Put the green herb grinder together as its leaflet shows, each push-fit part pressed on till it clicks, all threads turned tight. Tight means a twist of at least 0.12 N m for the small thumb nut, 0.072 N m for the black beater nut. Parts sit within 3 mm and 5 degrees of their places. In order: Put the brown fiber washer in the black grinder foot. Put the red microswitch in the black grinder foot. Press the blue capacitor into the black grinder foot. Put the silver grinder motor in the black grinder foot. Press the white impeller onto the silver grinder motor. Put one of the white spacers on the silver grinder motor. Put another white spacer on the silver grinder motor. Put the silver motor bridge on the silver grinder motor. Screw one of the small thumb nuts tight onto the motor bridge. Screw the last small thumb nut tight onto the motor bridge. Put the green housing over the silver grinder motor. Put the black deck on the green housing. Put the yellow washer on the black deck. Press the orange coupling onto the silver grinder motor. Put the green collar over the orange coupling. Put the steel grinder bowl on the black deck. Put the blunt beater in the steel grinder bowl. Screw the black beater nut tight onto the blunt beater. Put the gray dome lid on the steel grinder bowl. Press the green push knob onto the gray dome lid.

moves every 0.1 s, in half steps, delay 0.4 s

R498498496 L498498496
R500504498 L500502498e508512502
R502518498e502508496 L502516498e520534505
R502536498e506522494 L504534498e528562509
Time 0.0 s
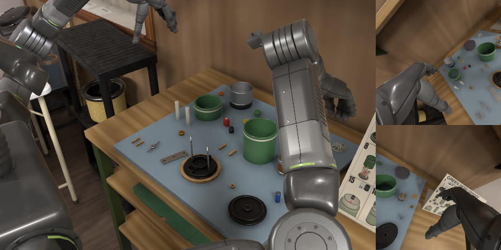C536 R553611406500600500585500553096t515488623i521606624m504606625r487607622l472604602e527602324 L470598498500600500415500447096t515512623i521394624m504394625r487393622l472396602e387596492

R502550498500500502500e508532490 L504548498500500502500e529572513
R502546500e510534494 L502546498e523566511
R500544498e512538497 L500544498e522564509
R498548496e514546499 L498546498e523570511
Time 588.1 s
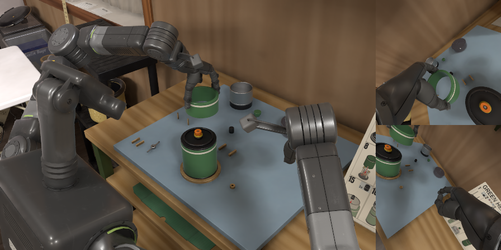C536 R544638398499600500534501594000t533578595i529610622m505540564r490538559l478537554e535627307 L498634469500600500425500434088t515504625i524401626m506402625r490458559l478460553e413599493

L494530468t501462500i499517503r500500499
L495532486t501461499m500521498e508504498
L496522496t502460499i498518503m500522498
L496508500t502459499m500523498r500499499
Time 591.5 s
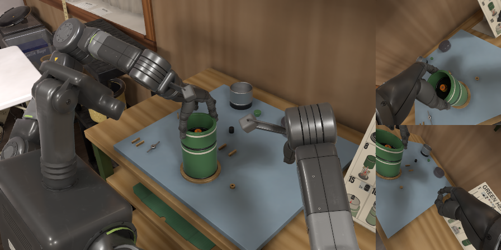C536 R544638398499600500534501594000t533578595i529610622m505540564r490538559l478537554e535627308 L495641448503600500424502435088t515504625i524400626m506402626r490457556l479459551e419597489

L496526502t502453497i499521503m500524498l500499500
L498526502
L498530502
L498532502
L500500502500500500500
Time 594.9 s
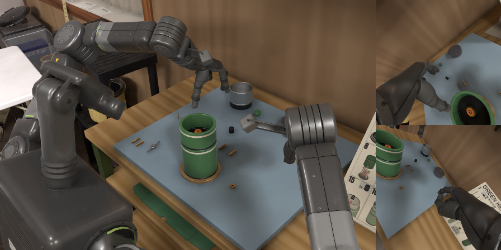C536 R544638398499600500534501594000t533578595i529610622m505540564r490538559l478537554e535627307 L506631470502600500424501435096t515509624i524399626m506397626r490460566l479461559e418599491

L545522598e532526500
L545524598e538530498
L543528598500500500500e544530492
L543532594
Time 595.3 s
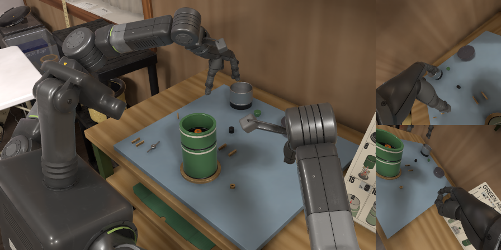C536 R544638398499600500534501594000t533578595i529610622m505540564r490538559l478537554e535628307 L517635493501600500425500434096t515509624i524399626m506397626r490460566l479461559e422607494

L542538590
L540542584502498500500
L531546570
L522546547
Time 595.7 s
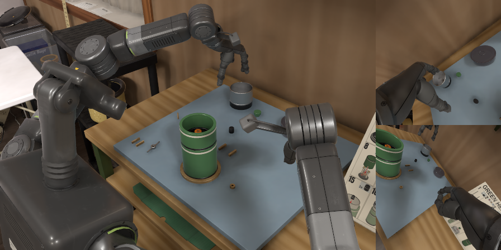C536 R544638398499600500534501594000t533578595i529610622m505540564r490538559l478537554e535628307 L525640511500600500425500434096t515509624i524399626m506397626r490460566l479461559e428611493

L511542527
L504536510
L498524500
L496510498
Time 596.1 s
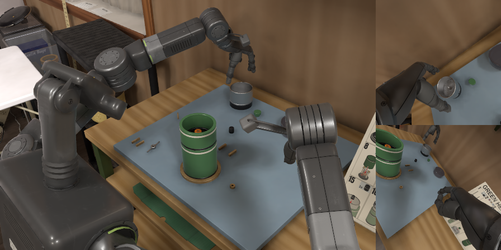C536 R545638398499600500534501594000t533578595i529610622m505540564r490538559l478537554e535628307 L533651528499600500425499434096t515509624i524399626m506397626r490460566l479461559e441621488

hold
hold
hold
hold
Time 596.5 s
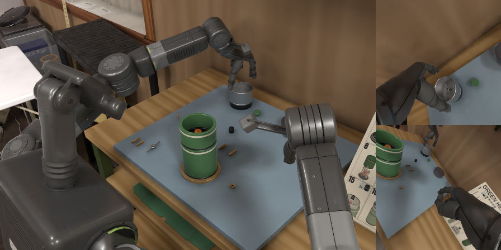C536 R544638398499600500534501594000t533578595i529610622m505540564r490538559l478537554e535628307 L534656529500600500425500434096t515509624i524399626m506397626r490460566l479461559e441624489

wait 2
L496516498
L496534498
L494540500
L496528500
L496514500e500504502
Le502500498
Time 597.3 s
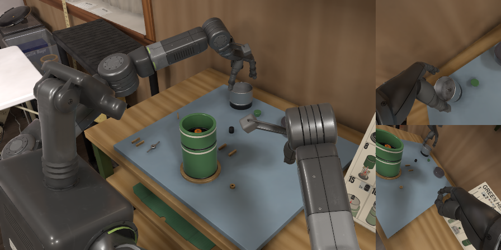C536 R544638398499600500534501594000t533578595i529610622m505540564r490538559l478537554e535628307 L534658529500600501425500434096t515509624i524399626m506397626r490460566l479461559e440625491

hold
hold
hold
hold
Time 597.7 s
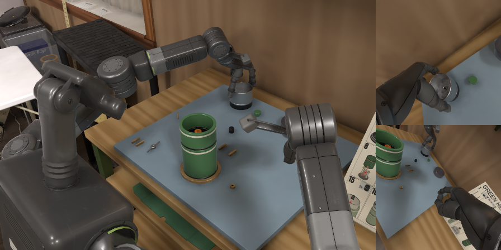C536 R544638398499600500534501594000t533578595i529610622m505540564r490538559l478537554e535628307 L533664529500600500425500434096t515509624i524399626m506397626r490460566l479461559e439627492

Lt500495501i500500499m500502500
Lt500493501i500502500m500504500
Lt500494500i500501499
Lt500496500i500498499m500504500
Lt500497500i500495499m500504500
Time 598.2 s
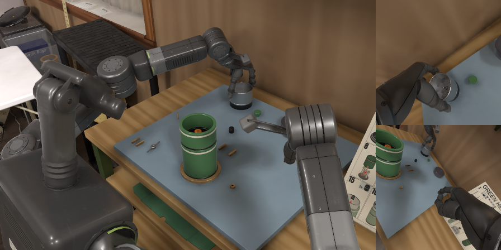C536 R544638398499600500534501594000t533578595i529610622m505540564r490538559l478537554e535628307 L533664529500600500425500434095t515508624i524399626m506397626r490460566l479461559e439627492

Lt500496500i500492498m500504500
Lt500496500m500504500
Lt500496500m500504500
Lt500501500m500504500
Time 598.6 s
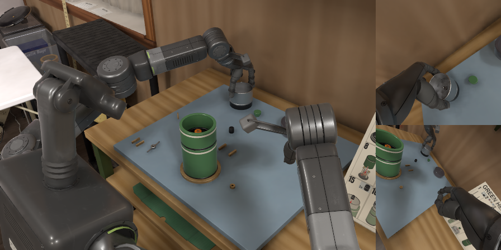C536 R544638398499600500534501594000t533578595i529610622m505540564r490538559l478537554e535628307 L533664529500600500425500434083t515501625i523404627m506402626r490460566l479461559e439627492

Lm500505500
Lt500494501i500503501m500502500r500500499
Lt501478500i500510503m500509499r500500497l500500498
Lt502465496i499516503m500515497
Lt502464495i499516503m500519497r500500497l501500497
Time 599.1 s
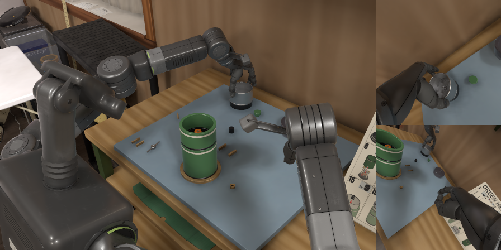C536 R544638398499600500534501594000t533578595i529610622m505540564r490538559l478537554e535627307 L533664529500600500425500434081t515498625i523396625m506408626r490460566l479461559e439627492

Lt501467494m500523496r500500497
Li499513501m500525496r500500497l501499498
Lm500524496r500500497l500500498
Lt501466494i499511501r500500497l500500498
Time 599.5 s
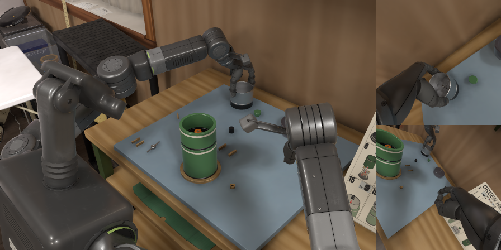C536 R544638398499600500534501594000t533578595i529610622m505540564r490538559l478537554e535628307 L533664529500600500425500434071t516492625i523405627m506407625r490460563l479461557e439627492

hold
Lt500465494i500509501m500523497r500499497l500499498
L496488498
L496470498
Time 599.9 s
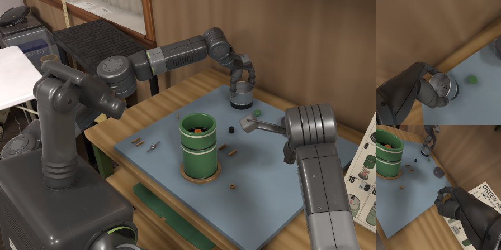C536 R544638398499600500534501594000t533578595i529610622m505540564r490538559l478537554e535628307 L533664529500600500425500434071t516493625i523407627m506408625r490460559l479460554e439627492

L491452486t500466494r499499499l500499499
L483442469
L472438451
L463432434t501466494r500498499l500499499e457452510
L458432422
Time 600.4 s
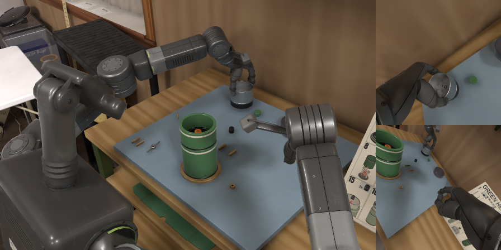C536 R544638398499600500534501594000t533578595i529610622m505540564r490538559l478537554e535628307 L533661528500600500425500434071t515493625i524407627m506407625r490459557l479459552e439624492

L456434416
L456438414
L456438412498502500500
L456442412e474458491
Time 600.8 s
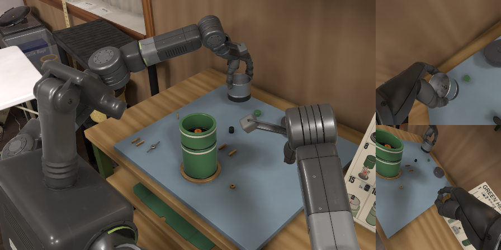C536 R544638398499600500534501594000t533578595i529610622m505540564r490538559l478537554e535627307 L528648518500600501425501434071t515493625i524407627m506407625r490457556l478458551e431615494

L456442412
L454442408
L454446408
L452450408
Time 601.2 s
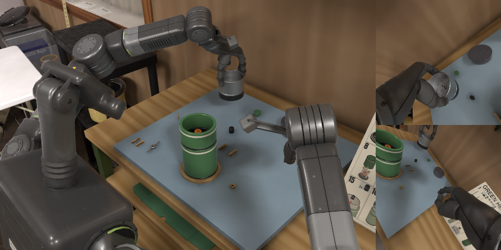C536 R544638398499600500534501594000t533578595i529610622m505540564r490538559l478537554e535628307 L520636500500600501425501434071t515493625i524407627m506407625r490457556l478458551e424608494

L452452408e487458475
L453454406e487456471
L451458403500502500500
L453468406
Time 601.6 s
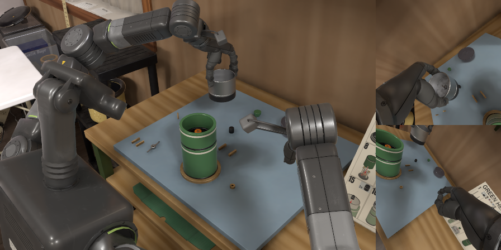C536 R544638398499600500534501594000t533578595i529610622m505540564r490538559l478537554e535628307 L512627484500600500425500434071t515493625i524407627m506407625r490457556l478458551e421602491

L454478412
L461496428
L470512449
L481524469e500496496
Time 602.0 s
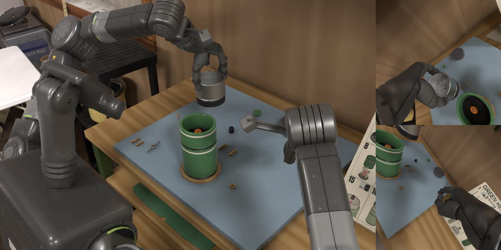C536 R544638398499600500534501594000t533578595i529610622m505540564r490538559l478537554e535627307 L502617462501600501424501435071t515493625i524407627m506407625r490457556l478458551e418592485

L491528486e500502502
L496522496e500504504
hold
hold
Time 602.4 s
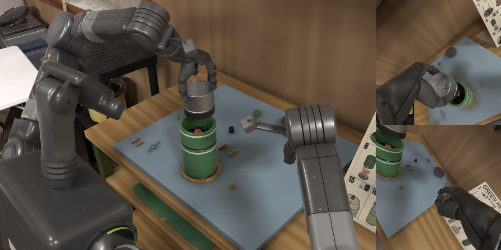C536 R544638398499600500534501594000t533578595i529610622m505540564r490538559l478537554e535627307 L495618449500600501424501435071t515493625i524407627m506407625r490457556l478458551e418589483

hold
hold
hold
hold
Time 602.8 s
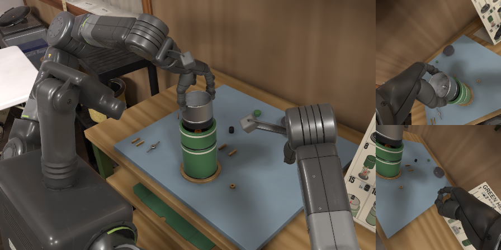C536 R544638398499600500534501594000t533578595i529610622m505540564r490538559l478537554e535627307 L495622448500600500424500435071t515493625i524407627m506407625r490457556l478458551e417590483

hold
L496500500500500502500
L496504502
L498506502500500502500
L498506502
L498504500
L496502500
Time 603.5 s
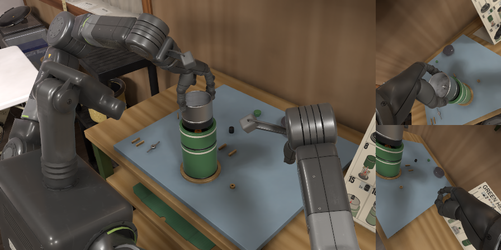C536 R544638398499600500534501594000t533578595i529610622m505540564r490538559l478537554e535627307 L495622448499600500424499435071t515493625i524407627m506407625r490457556l478458551e418590483

L496502500
L496502500
L496502500
L496502500
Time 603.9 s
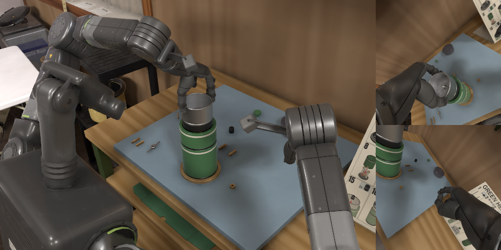C536 R544638398499600500534501594000t533578595i529610622m505540564r490538559l478537554e535627307 L495624448499600500424499435071t515493625i524407627m506407625r490457556l478458551e418591484

L498502500t502466494i499509501
hold
hold
L496498500
